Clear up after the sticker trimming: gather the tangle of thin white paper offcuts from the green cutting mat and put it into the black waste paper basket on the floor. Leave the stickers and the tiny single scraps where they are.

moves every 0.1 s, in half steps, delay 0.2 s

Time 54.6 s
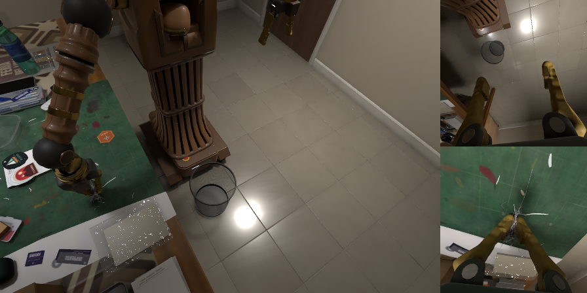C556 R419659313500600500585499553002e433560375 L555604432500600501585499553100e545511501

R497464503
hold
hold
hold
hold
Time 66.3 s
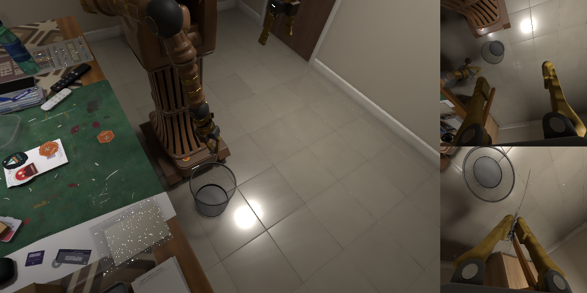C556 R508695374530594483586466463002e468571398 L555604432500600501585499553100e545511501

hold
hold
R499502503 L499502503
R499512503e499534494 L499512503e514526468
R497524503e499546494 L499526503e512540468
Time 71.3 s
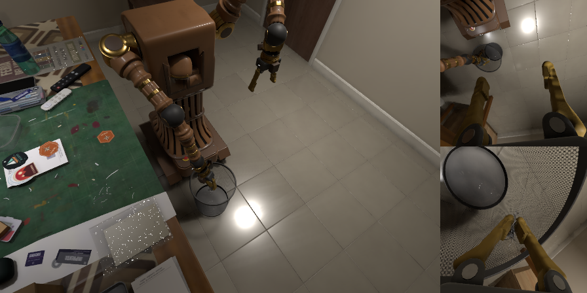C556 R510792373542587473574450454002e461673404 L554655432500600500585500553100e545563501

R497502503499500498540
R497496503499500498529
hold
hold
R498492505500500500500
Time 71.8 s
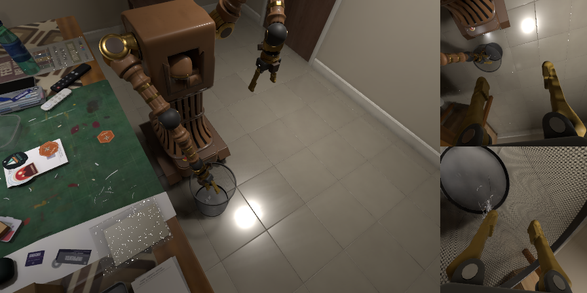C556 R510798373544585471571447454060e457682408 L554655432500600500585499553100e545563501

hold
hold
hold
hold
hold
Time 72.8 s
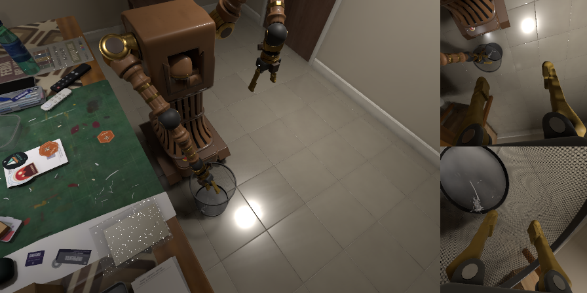C556 R510798373544585471571447454060e457682407 L554655432500600501585499553100e545563501

hold
hold
hold
hold
hold
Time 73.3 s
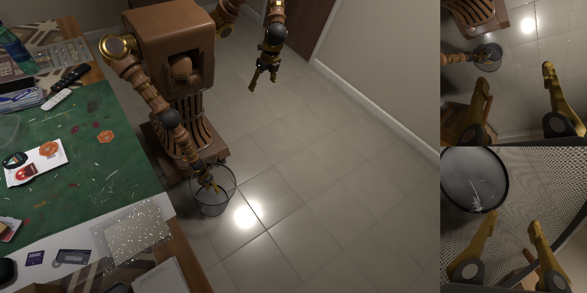C556 R510798373544585471571447454060e457682407 L554655432500600501585499553100e545563501

hold
hold
hold
hold
hold
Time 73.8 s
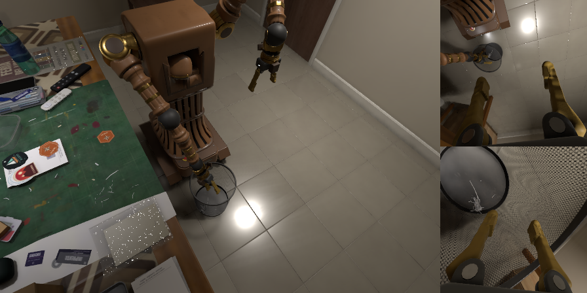C556 R510798373544585471571447454060e457682407 L554655432500600501585499553100e545563501

R495468504501500502500
R493438505503502503500
R489400505504504505500e548386455
R484374509506504504500e543360448
R483356512507504506500e529348446
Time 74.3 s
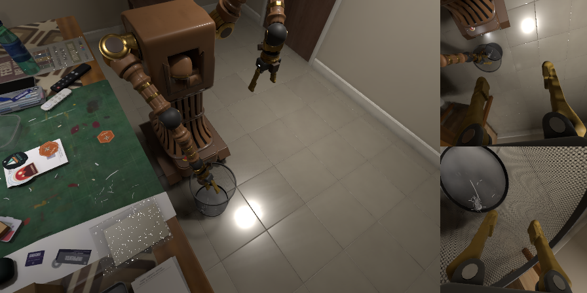C556 R510795373544585471571448453060e459677405 L554655432500600501585499553100e545563501

R481348513507504506500
R484346514508504508500
R482348514510504507500
R483348512510506507500
R482348508507506506500
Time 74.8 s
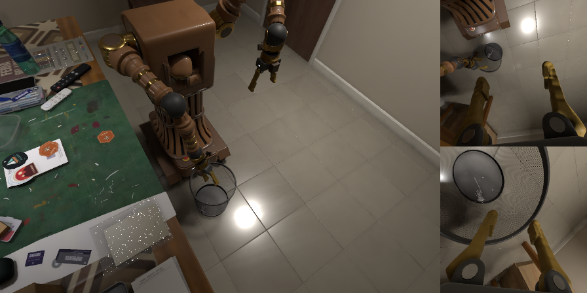C556 R507768374540588473571452449060e466645395 L554655432500600501585499553100e545562501

R481348506507504506500
R479348503507504506500
R479348498510510509500
R478348494513516510500
R479348492513520510500
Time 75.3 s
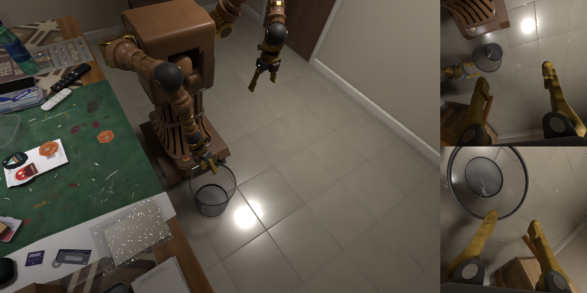C556 R503738375535591476571458444060e465613396 L554655432500600501585499553100e545562501

R477348488513520510500
R476348486511520510500
R475348483511520510500e463414560
R477348482511520510500
R474350481514520511500
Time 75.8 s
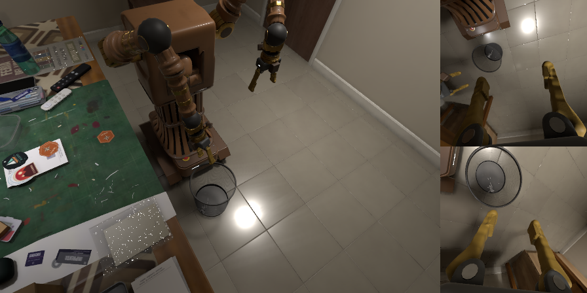C556 R499708373527594480566467433060e457586407 L554655432500600501585499553100e545562501

R474348481514520511500
R473348479513522510500
R467350475511522510500e462466519
R459356468512524512500e461476502
R445364459515524513500e465486485
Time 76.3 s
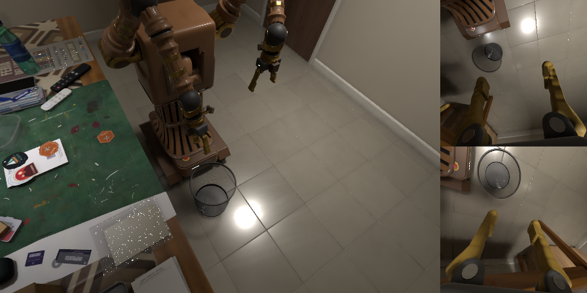C556 R494678369518597485558477422060e448570421 L554655432500600501585499553100e545563501

R431374447515526513540e473496473
R418388438513528510500e474502461
R405406428510530509500e474508450
R395426422507532506500e471514439
R387446417507532506500
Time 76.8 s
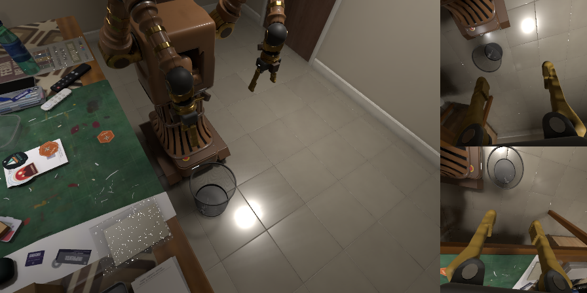C556 R484652360508599491545488412071e438563424 L554655432500600500585500553100e545562501

R382466412506530504500
R380482411506528504500
R377494410504526505500
R377500410504526505500
R378504412504528505500
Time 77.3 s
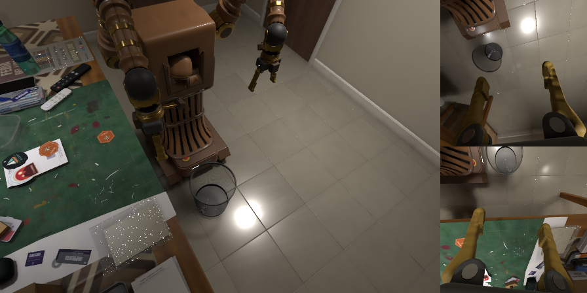C556 R462641343504600496526495403100e429564415 L554655432500600500585500553100e545563501

R381510413506530504500
R389524422504528505500
R403540434502522504500
R423554449501516502500
R442562462499510503500
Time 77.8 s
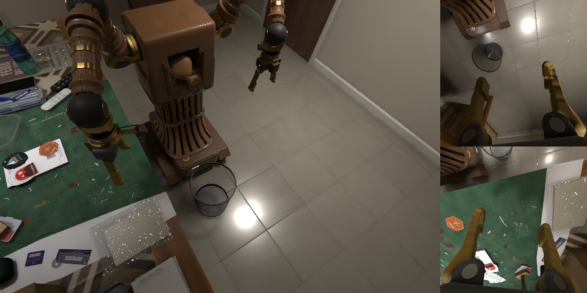C556 R438642324501600500507499400100e421571400 L554655432500600500585500553100e545563501

R458562475
R472554486498504501500
R484536494
hold
hold
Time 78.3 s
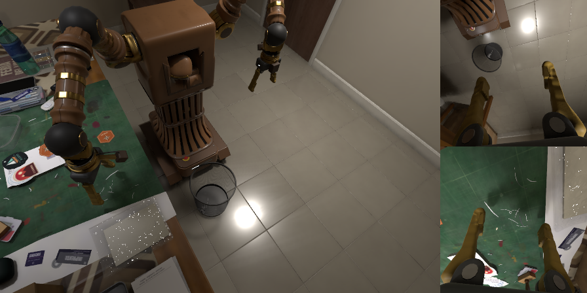C556 R427654316500600500499500400100e417578391 L554655432500600500585500553100e545563501

hold
hold
hold
hold
R498498505
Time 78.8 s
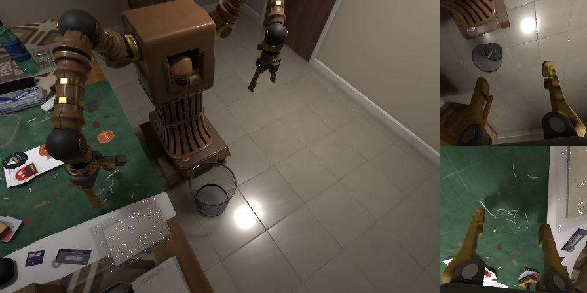C556 R426656315500600500498500400100e417578391 L554655432500600501585499553100e545563501

R499500507
hold
hold
hold
R497504508500498500500
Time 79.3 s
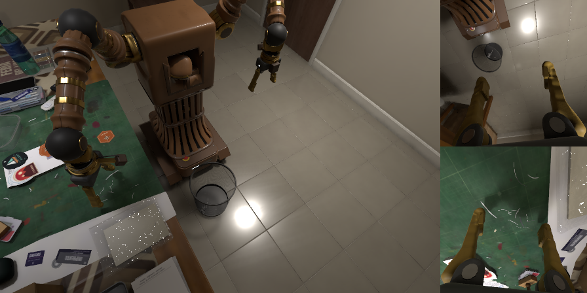C556 R426657316500600500498500400100e417578391 L554655432500600501585499553100e545563501

R494512511500494500500
R494528511500492500500
R495540509500492500500
R496538506
R497528503500496500486
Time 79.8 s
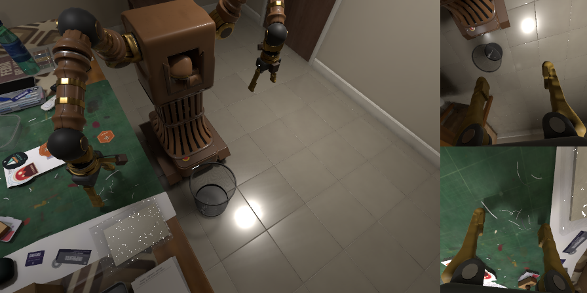C556 R425658316500600500501500400100e416578391 L554655432500600501585499553100e545563501

R498514501
R499502498500500500474
R499502494
R499502494500500500490
R499502492498500501490
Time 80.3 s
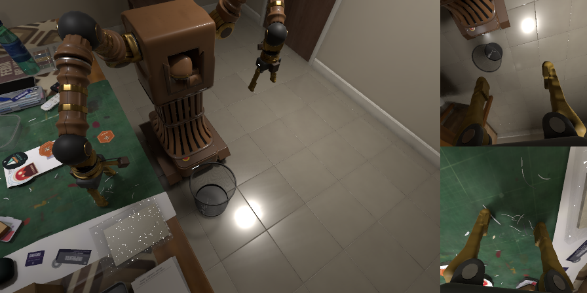C556 R425663316500600500503500400076e416579390 L554655432500600500585500553100e545563501

R499502492498500501490
R499502494500500500490
R498502495500500500490
R498502495500500500490
R499504494498500501490
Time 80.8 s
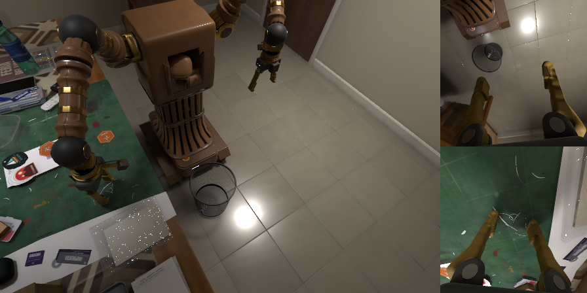C556 R425663315500600500504500400051e416581388 L554655432500600500585500553100e545563501

R499504492498502501490
R499504492497502499490
R498504496499500498490
R498500501500500500500
R497486503500500500497
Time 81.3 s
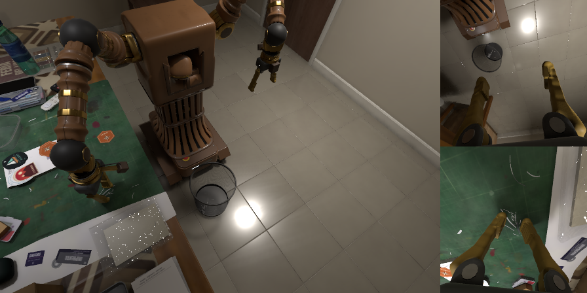C556 R425663313500600500503500400027e417582387 L555655432500600500585500553100e545563501

R497472503500494500540
R497466503500456500540
R499470503500410500540
R499480503500376500540e470524476
R497486503500362500539e467526475
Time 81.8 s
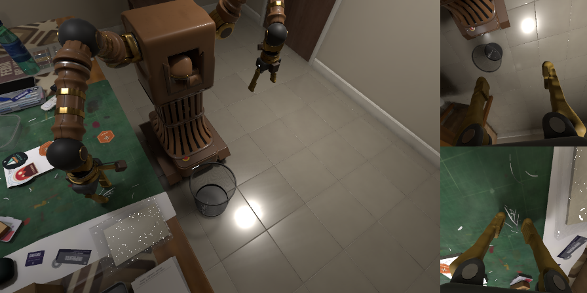C556 R425660312500600500510500400041e416582387 L554655432500600501585499553100e545563501

R497494503500356500500e469532474
R497500503500354500500
R498502505500354500500
R498502505500362500500
R498500505500400500500 L499498503
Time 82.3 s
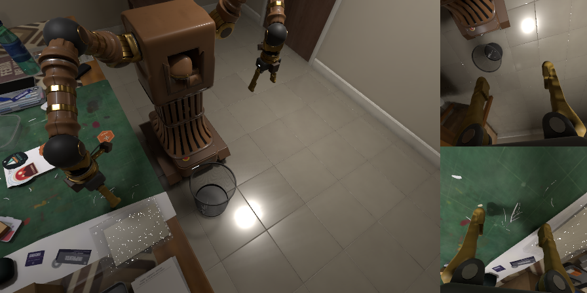C556 R425658312500600500585500448100e407582386 L554656432500600501585499553100e545563501

R499500503500442500500
hold
hold
hold
R498498505
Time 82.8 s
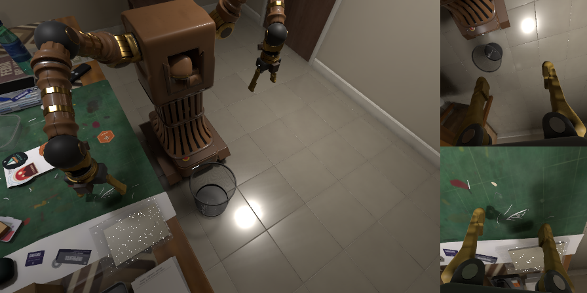C556 R425658312500600500600500510100e402584385 L555655432500600500585499553100e545563501

R498498505498494501484
R496500506498482501500
R496502506500470500500
R494504507500464500500
R495508509500462500500
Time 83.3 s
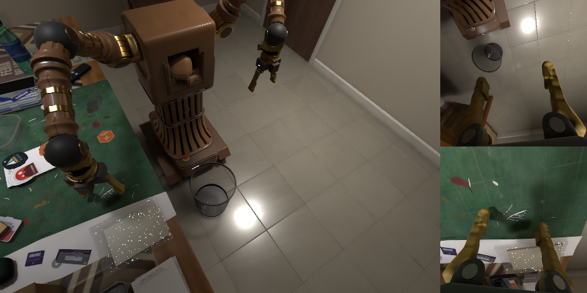C556 R425658312499600500599501514084e402583385 L555655432500600501585499553100e545563501

R494510507500460500500
R496512506500460500500
R498516505500460500500
R498518505500466500500
R498518505
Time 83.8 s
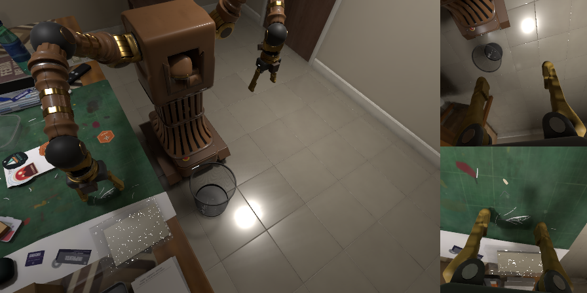C556 R425660313500600500592500539084e399584385 L555655432500600501585499553100e545563501

R497512503
hold
hold
hold
R498502505500500500480
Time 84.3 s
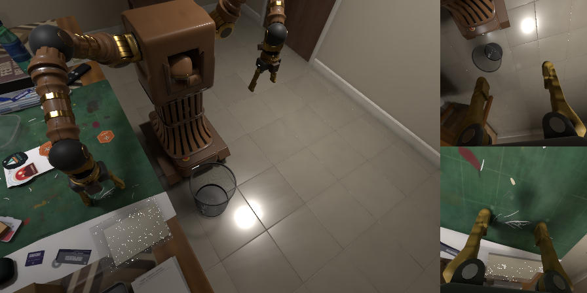C556 R425663313500600500585500553084e398586384 L555655432500600500585499553100e545563501

hold
hold
hold
hold
hold
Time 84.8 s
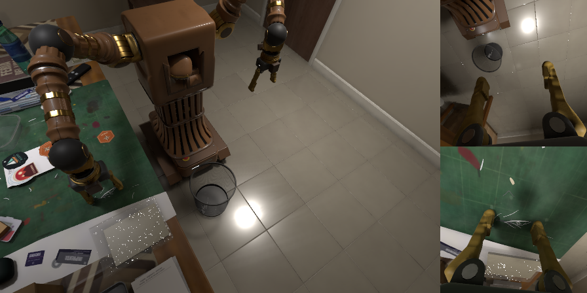C556 R425663313500600500585500553064e398585384 L555655432500600500585500553100e545563501

R495504502500500500490
R495504502500500500490
R496504502500502500490
R497504503
hold
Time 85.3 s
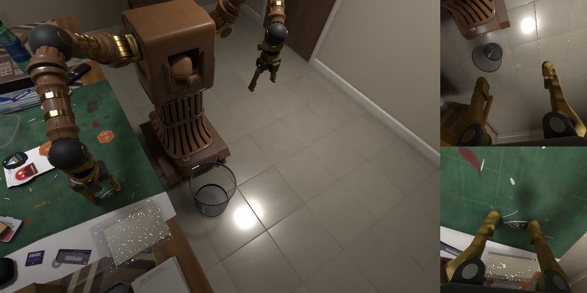C556 R425663313500600500585500553054e398586384 L555655432500600500585499553100e545563501

R497504503500500500497
hold
hold
R497504503500500500490
R497504503500500500490
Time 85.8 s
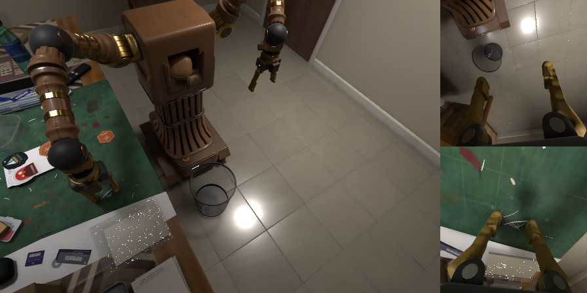C556 R425663313500600500585500553046e398586384 L555655432500600500585499553100e545563501

R498504505500500500493
hold
hold
hold
R500504504500502500490
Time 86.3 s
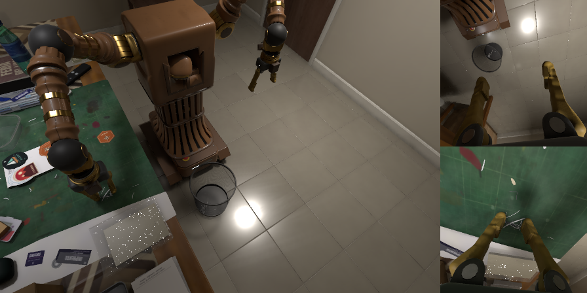C556 R425663313500600500585500553031e398586384 L555655432500600500585499553100e545563501

hold
R499504503500500500497
R499504503500500500490
hold
R497502503500500500509
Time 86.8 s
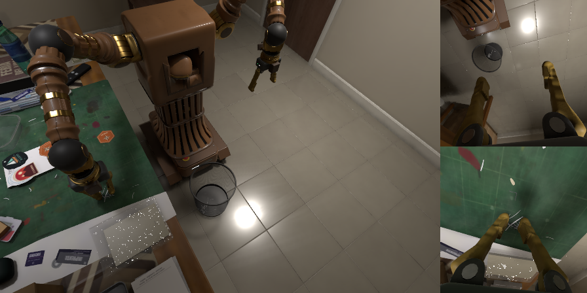C556 R425663313500600500585500553019e398586384 L555655432500600500585499553100e545563501

hold
R497504503
R497506503500500500480
R497508503
hold
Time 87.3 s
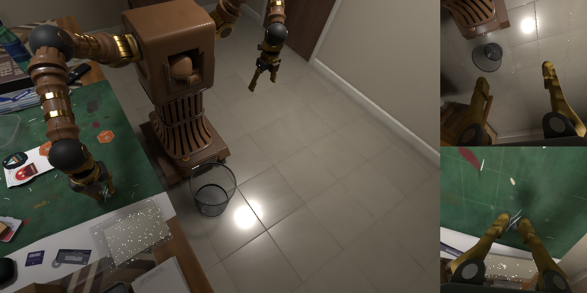C556 R425663313500600500585500553020e398586384 L555655432500600500585500553100e545563501

hold
hold
hold
R498498505
R498492505
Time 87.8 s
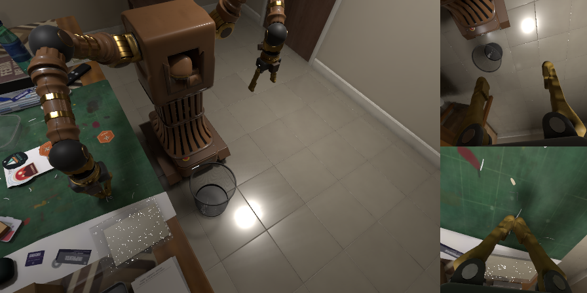C556 R425664313500600500585500553000e398586384 L555655432500600500585499553100e545563501

R498482505
R497470503
R499458503
R499454503
R500458504
hold
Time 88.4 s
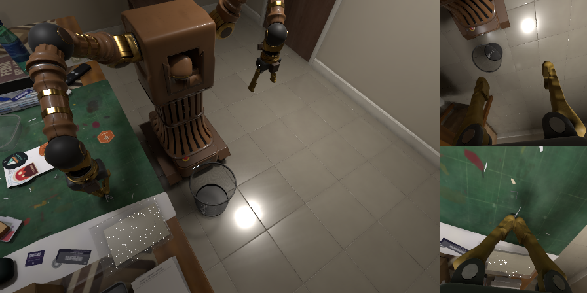C556 R425659313500600500585500553000e398585385 L555655432500600501585499553100e545563501

R498484505
hold
hold
hold
R498500505 L499500503
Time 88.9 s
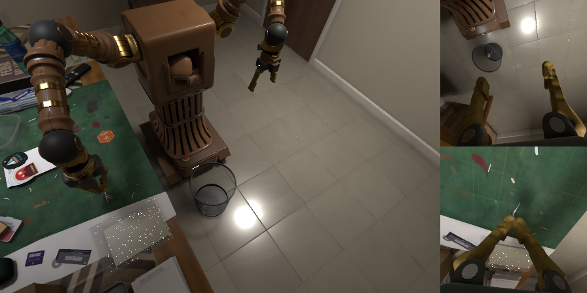C556 R425655313500600500585500553000e398583386 L555655432500600501585499553100e545563501

hold
R498500505500502500521
R498498505500530500500
R498498505500566500500
R500498504500596500500
R499498503500610500500
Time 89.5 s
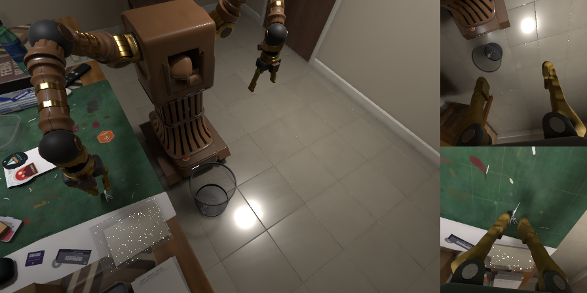C556 R425655313500600500589500546021e399583386 L555656432500600501585499553100e545563501

R499498503500616500500
R497498503498618501500
R498498505498618501500
R498498505500618500500
R504510498500602500500
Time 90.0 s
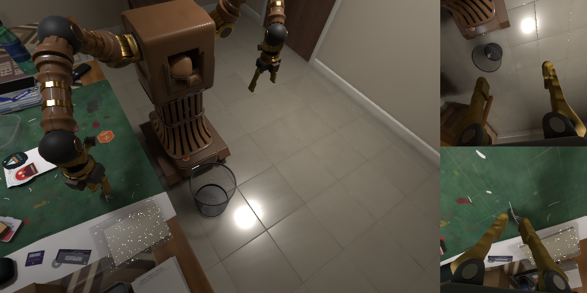C556 R425655313500600500596500471021e405581387 L555656432500600501585499553100e545563501

R508526492500580500500
R509536491500560500500
R506540493498546501500
R502534499498532501500
R501528502
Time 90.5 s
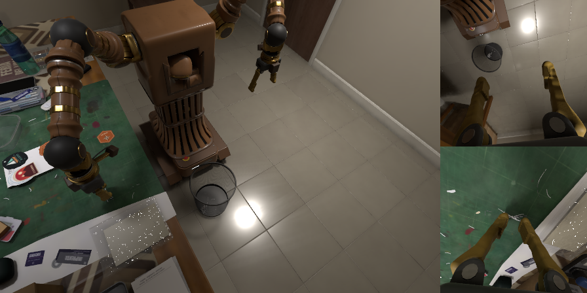C556 R426659311500600500562500421021e412582387 L555656432500600501585499553100e545563501

R499518503
R499510503
hold
R499508503500500500490
R499508503500500500490
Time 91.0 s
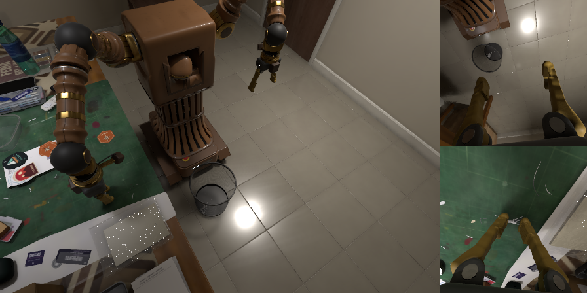C556 R426663311500600500553500415021e414584385 L555656432500600500585500553100e545563501

hold
R498506505
R498506505500498500494
R498508505502498499494
hold
hold
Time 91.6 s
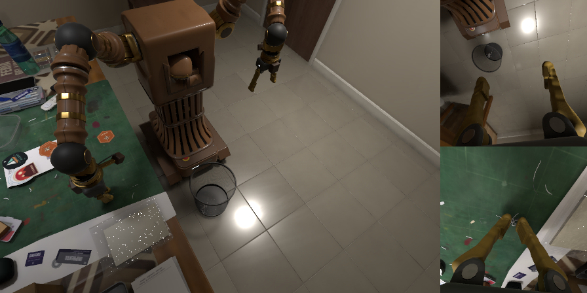C556 R426663311500600500552500415008e414584385 L555656432500600500585500553100e545563501

R499508503499500498500
hold
hold
hold
hold
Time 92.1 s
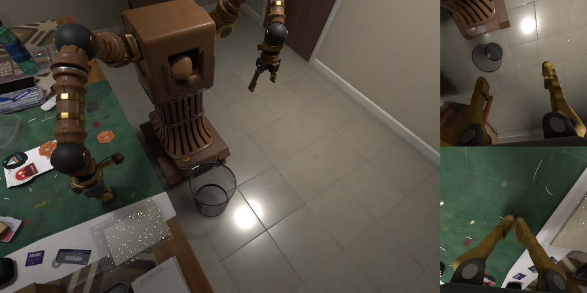C556 R426664311500600500552500415001e413584385 L555656432500600500585500553100e545563501

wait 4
R498502505
R498494505
R498486505
R498474505
R499464503
R499458503
R498458505
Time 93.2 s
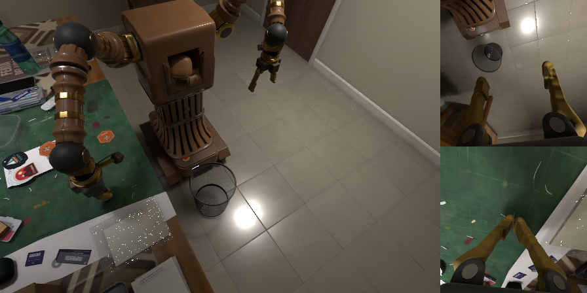C556 R426662311500600500552500415001e413583386 L555656432500600501585499553100e545563501

R498460505
R498470505
hold
hold
R498496505
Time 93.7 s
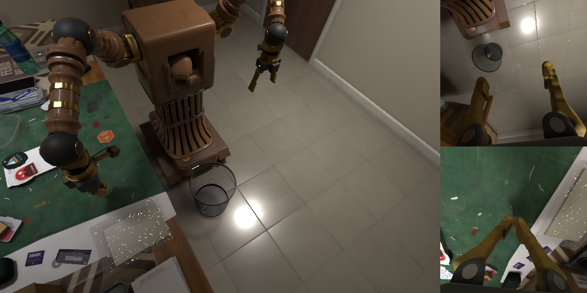C556 R426654311501600500553499415001e413581387 L555656432500600500585499553100e545563501

hold
hold
hold
hold
hold
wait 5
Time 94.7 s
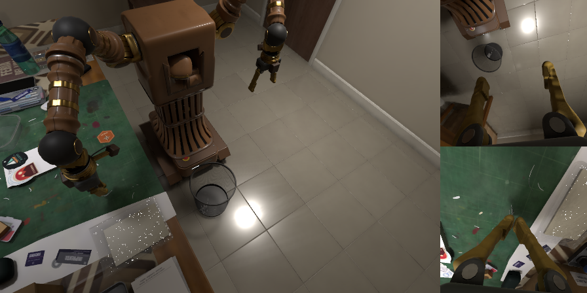C556 R426654311500600500553500415001e413581387 L555656432500600501585499553100e545563501

hold
hold
hold
hold
hold
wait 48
